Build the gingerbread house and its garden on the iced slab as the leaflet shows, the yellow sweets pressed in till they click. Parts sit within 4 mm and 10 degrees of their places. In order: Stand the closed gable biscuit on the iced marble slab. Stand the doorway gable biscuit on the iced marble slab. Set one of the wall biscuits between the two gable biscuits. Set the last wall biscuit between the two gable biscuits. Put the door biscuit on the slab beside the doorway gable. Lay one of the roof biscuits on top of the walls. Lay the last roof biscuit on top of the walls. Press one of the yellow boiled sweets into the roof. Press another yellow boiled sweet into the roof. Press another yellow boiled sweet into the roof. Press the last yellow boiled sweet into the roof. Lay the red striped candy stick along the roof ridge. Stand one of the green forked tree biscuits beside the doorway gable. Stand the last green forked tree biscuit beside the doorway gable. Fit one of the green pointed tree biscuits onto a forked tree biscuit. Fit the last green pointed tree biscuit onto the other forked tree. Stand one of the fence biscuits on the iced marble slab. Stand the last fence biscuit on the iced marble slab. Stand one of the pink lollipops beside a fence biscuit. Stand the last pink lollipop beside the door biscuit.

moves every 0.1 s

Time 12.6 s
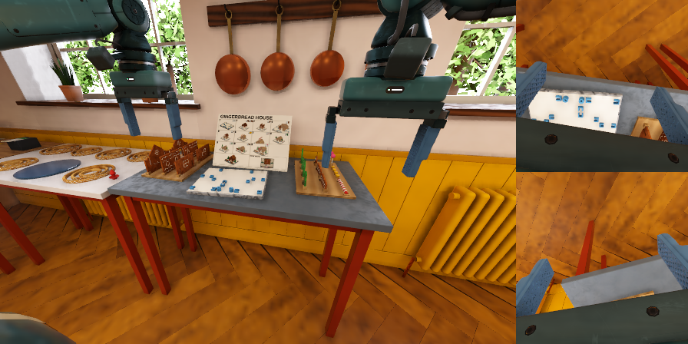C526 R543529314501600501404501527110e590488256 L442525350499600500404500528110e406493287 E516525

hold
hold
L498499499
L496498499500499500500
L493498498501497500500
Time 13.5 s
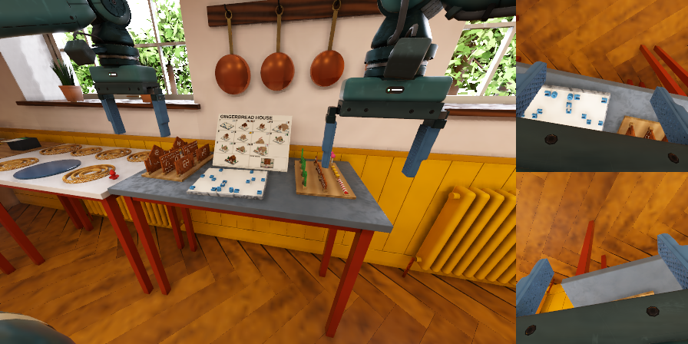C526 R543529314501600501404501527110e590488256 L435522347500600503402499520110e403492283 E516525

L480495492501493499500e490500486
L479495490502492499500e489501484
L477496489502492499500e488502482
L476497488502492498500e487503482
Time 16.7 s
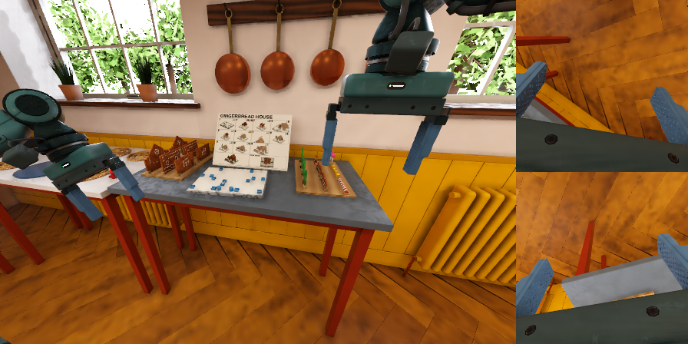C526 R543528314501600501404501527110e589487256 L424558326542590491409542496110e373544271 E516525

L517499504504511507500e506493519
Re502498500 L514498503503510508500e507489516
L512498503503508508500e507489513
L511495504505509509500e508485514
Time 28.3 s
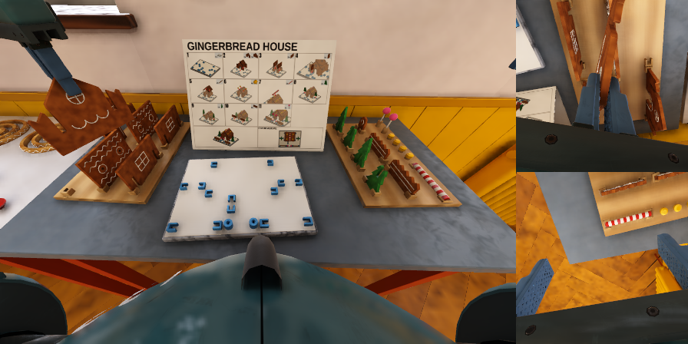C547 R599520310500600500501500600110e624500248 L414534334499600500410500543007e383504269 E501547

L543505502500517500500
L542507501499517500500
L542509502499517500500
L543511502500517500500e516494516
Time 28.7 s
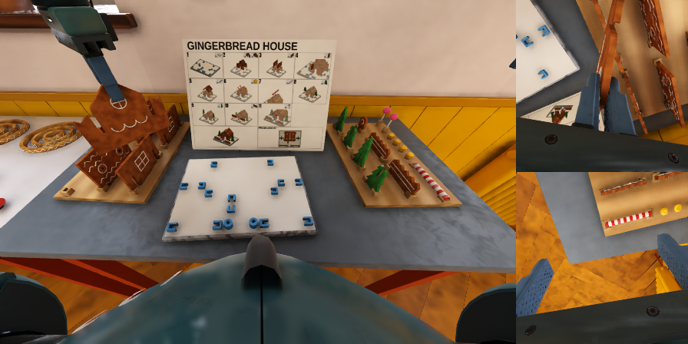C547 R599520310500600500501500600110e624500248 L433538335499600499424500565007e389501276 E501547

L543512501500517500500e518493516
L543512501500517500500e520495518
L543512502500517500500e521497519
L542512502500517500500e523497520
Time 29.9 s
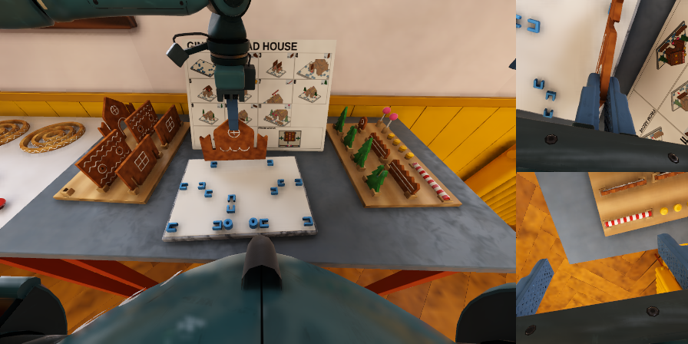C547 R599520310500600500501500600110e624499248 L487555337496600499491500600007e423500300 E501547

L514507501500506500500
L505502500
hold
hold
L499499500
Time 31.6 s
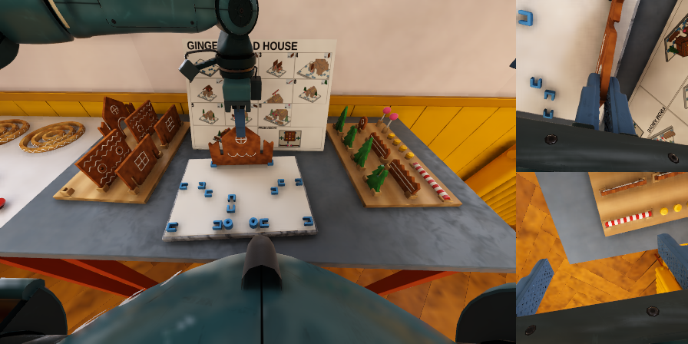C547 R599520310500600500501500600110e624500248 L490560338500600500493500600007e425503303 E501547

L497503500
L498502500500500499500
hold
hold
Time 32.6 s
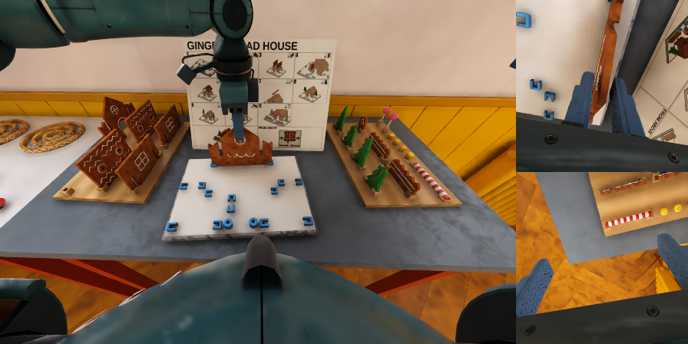C547 R599520310500600500501500600110e624500248 L489561338501600500494500600019e423504302 E501547

L500489499
L500478500
L498472500500499500500e501487493
L494472502501497500500e499487492
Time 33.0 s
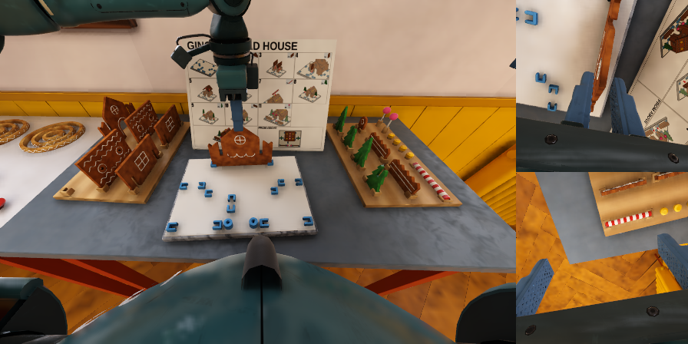C547 R599520310500600500501500600110e624500248 L489553338502600500494500600019e423501301 E501547

L481480507501492499500e487492491
L466490512502486498500
L458497515502483497500
L457499516502482497500
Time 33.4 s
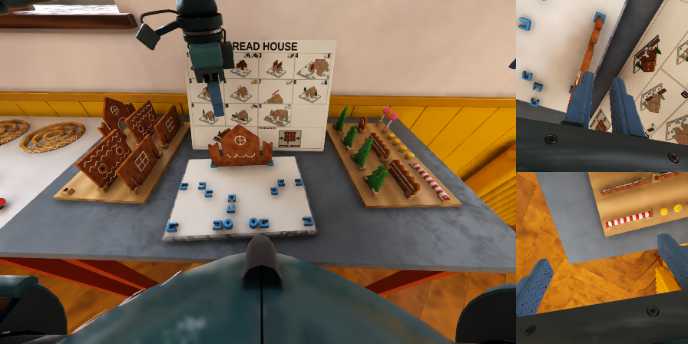C547 R599520310500600500501500600110e624500248 L476547343504600503475498597019e414500296 E501547

L458500516502482498500e473504487
L457500515503482498500e475503486
L457499515503483498500e476505487
L457500516502483498500e479506488
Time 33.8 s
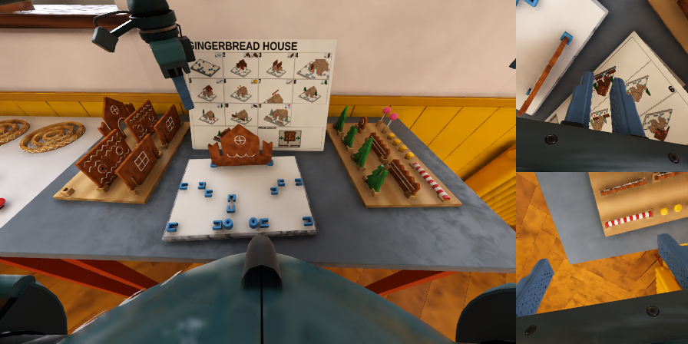C547 R599520310500600500501500600110e624500248 L456547349506599508450496586019e402502291 E501547

L457501516502482498500e481506489
L458500516503482497500e482506489
L457500516503482498500e484506489
L457500515503482498500e487506491
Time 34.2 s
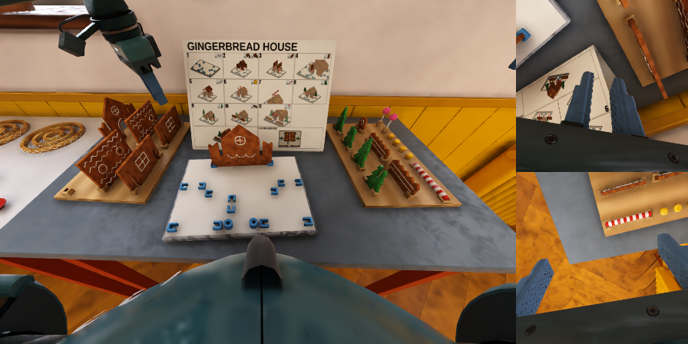C547 R599520310500600500501500600110e624500248 L437548356507599514428496569019e394505286 E501547

L457500516503483498500e489506492
L456500516502483498500
L457500515502482498500
L457500515503482498500
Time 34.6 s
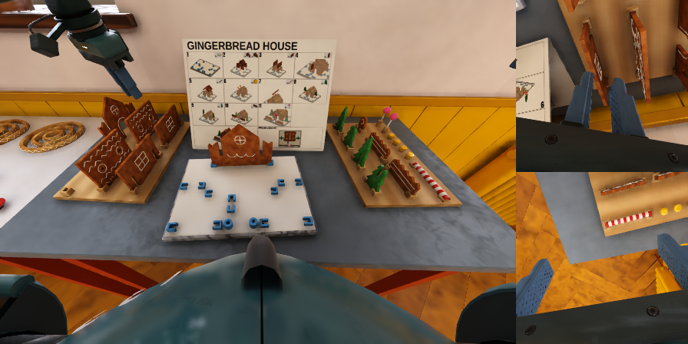C547 R599520310500600500501500600110e624500248 L418547363506598518412497547019e390507283 E501547

L457500516503483497500
L456500516503482497500e498502499
L457501515503482498500
L459500515502483499500
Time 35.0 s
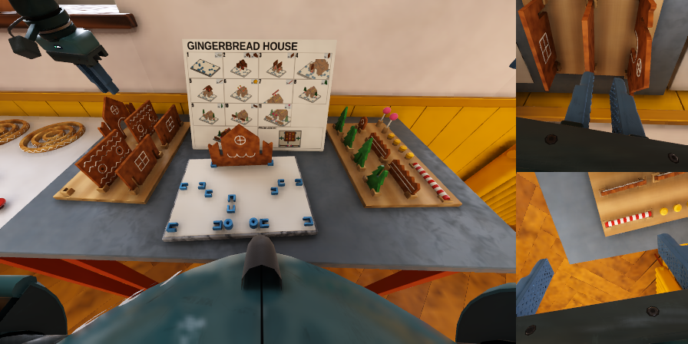C547 R599520310500600500501500600110e624500248 L398548369505597524402499521019e389509283 E501547

L465505513502486499500
L475508509502490499500
L486505504
L496502501500498500500
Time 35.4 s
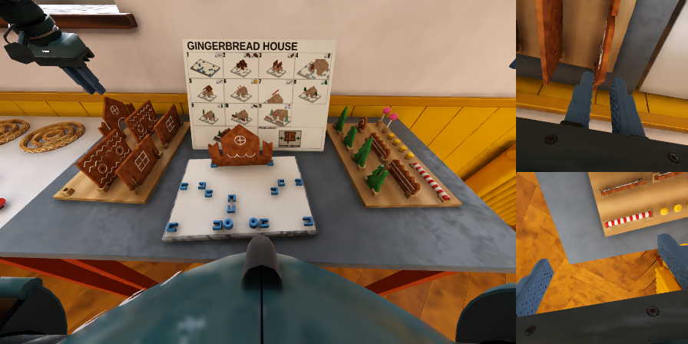C547 R599520310500600500501500600110e624500248 L387550373502596526400501505019e390512285 E501547

hold
hold
hold
hold
L500508503
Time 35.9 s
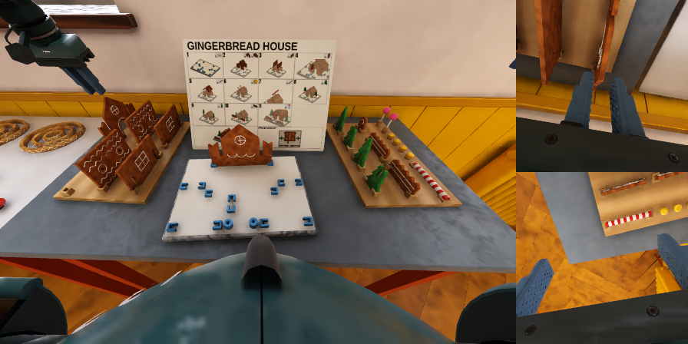C547 R599520310500600500501500600110e624500248 L387550373502597526400501505019e390512285 E501547

L500517505
L500522506
L501522505
L501520505e500505502
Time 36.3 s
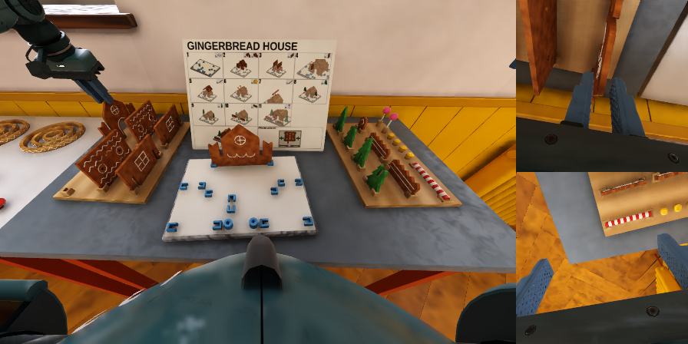C547 R599520310500600500501500600110e624500248 L387559375502597526400501504019e389516287 E501547

L500517505
L500509503
hold
hold
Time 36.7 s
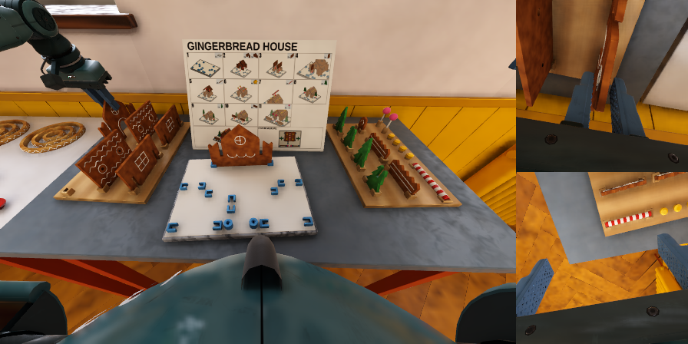C547 R599520310500600500501500600110e624500248 L387564377502597526400501505019e390517288 E501547

L500500500
hold
L500500500500500500489
hold
hold
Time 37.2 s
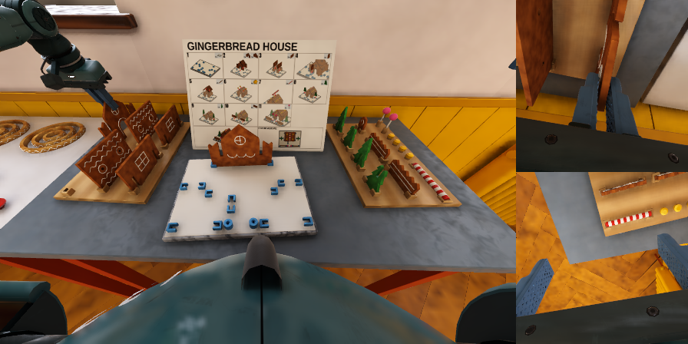C547 R599520310500600500501500600110e624500248 L387564377502596526400501504007e390517288 E501547

hold
L500495500
L500487500
L501477499
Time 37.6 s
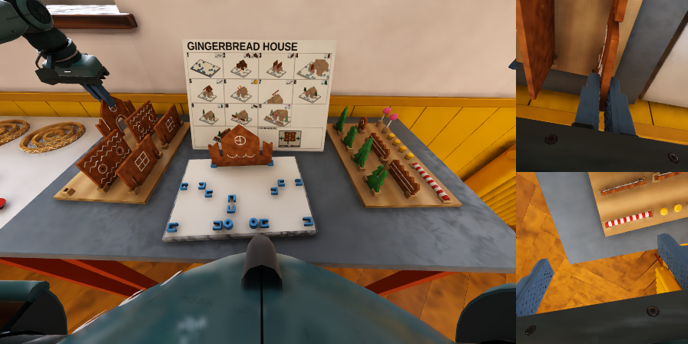C547 R599520310500600500501500600110e624500248 L387560377502596526400501504007e390516288 E501547

L502469499500501500500
L505462497500502500500
L511455493500504500500e510480499
L519455488500508501500e507478495
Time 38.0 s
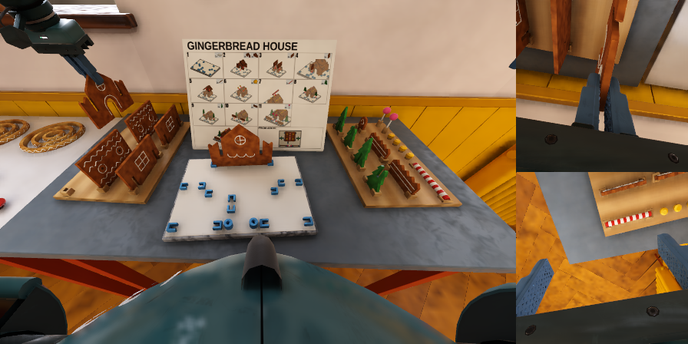C547 R599520310500600500501500600110e624500248 L390542374503596526400501510007e394509288 E501547

L528460482500512501500e501481490
L536470478499514500500e496486486
L541480474499516500500e492491485
L544489473499518500500e490495484
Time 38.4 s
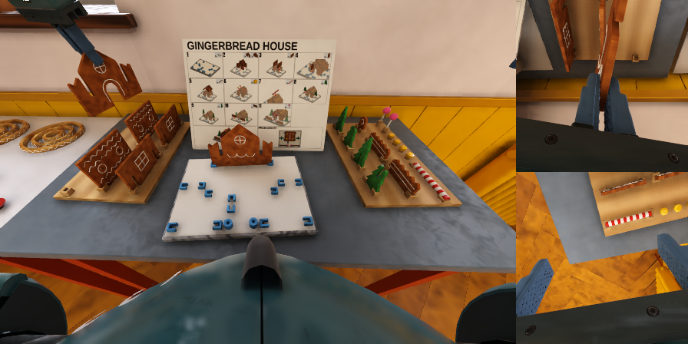C547 R599520310500600500501500600110e624499248 L407530364508597525405500532007e392503282 E501547

L545495472499518500500e491497488
L546497472499518500500e494497491
L546497471499519500500e497497493
L546498471499519500500e499497496
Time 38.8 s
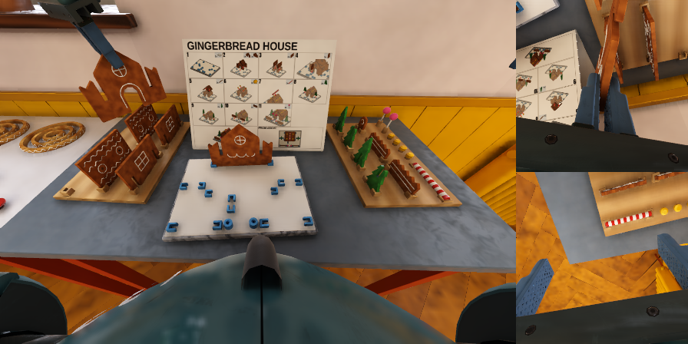C547 R599520310500600500501500600110e624500248 L427528352514597521418499557007e390501278 E501547

L546498472499518500500e501496498
L546498472499518500500e504495501
L546498471499519500500e506495502
L545497471499519500500e508494504
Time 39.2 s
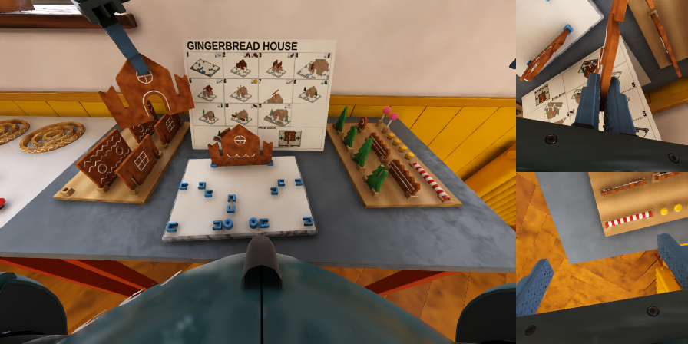C547 R599520310500600500501500600110e624500248 L447527340518597516437499578007e391499278 E501547

L545497472499518500500e511492506
L545498472499518500500e513491507
L545499471499518500500e515491508
L545502471499518500500e516492509
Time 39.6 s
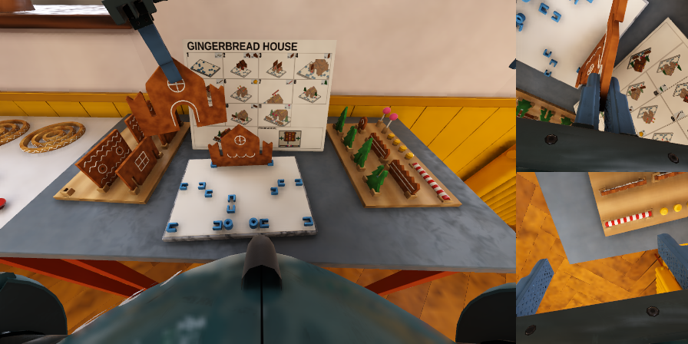C547 R599520310500600500501500600110e624500248 L468526327521597509461500592007e397495281 E501547

L544507472500518500500e518494511
L542516474500518500500e517498513
R500500500 L538526476499516500500e516501514
L531536480499513500500e513505514
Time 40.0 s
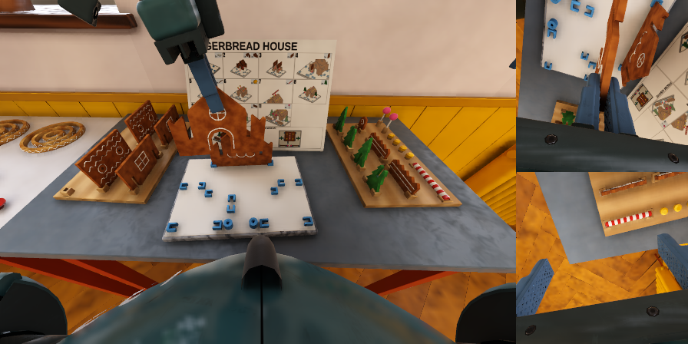C547 R599520310500600500501500600110e624500248 L486535316522597503486500599007e404494286 E501547

L523544485499509500500e508510514
L514547491500506500500e504513513
L507545496500504500500e501513511
L503532498
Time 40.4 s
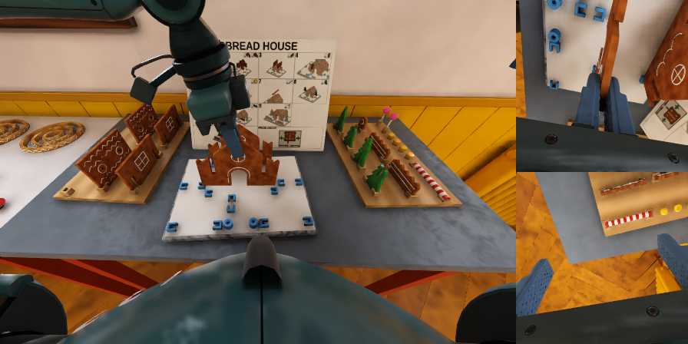C547 R599520310500600500501500600110e624500248 L491554313522598501494500600007e407498292 E501547

L501514499
L500503500
hold
hold
hold
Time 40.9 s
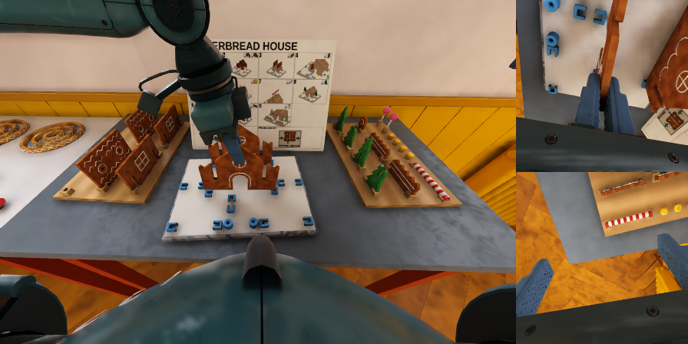C547 R599520310500600500501500600110e624500248 L492556313522598501494500600007e407500293 E501547

L499499502499499499500
L499500503
L500503501
L501505500
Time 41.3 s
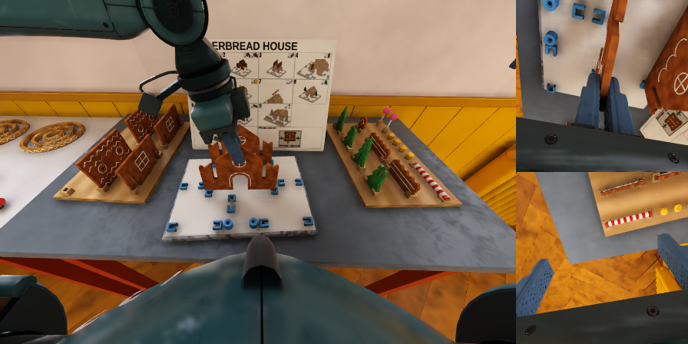C547 R599520310500600500501500600110e624500248 L491557313523597501493501600007e407501293 E501547

L500506500
L500505500
L502504500
L502504500
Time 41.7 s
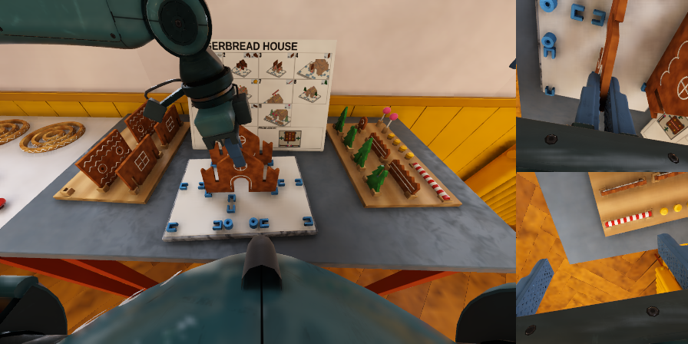C547 R599520310500600500501500600110e624500248 L492559313523597501493501600007e407501294 E501547

L500504500500500499500
L498503500500500498500
L497503500500500497500
L498503499501500497500
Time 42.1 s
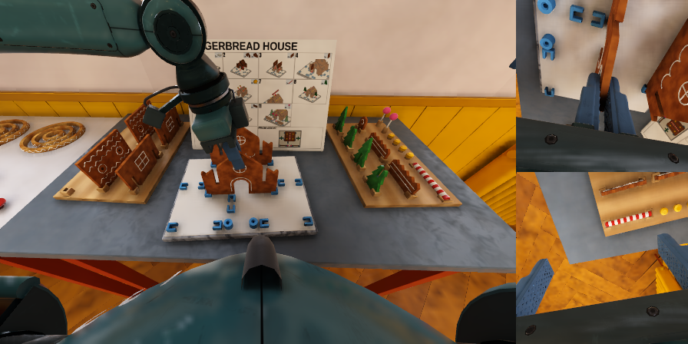C547 R599520310500600500501500600110e624500248 L491561313526597501493501600007e405503294 E501547

L498502500
L499501500500500499500
hold
hold
